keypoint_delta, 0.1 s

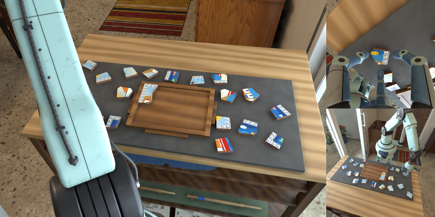R -346 665 637, 0 100 -1, 96 0 27, 62, tips 0 -39 147, 34 20 147, -33 19 147. Base. Camera 718, -4 75 66, 100 5 0

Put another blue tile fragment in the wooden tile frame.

R501514500498499501498500501t500500500i500500500m500500500 B500500500
